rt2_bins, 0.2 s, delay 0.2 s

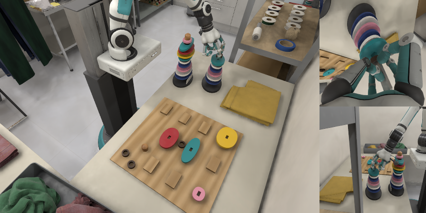R 459 324 213, 46 6 -89, 89 0 46, 47, tips 0 28 100, 26 -8 108, 21 20 147, -25 28 148, -26 -8 108. Base. Camera 719 -626 842, -37 54 -76, 83 56 0

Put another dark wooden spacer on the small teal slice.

0 127 128 125 128 128 128 203 128 128 128 128 128 128 128 128 128 128 128 128 128 128 128 128 128 128
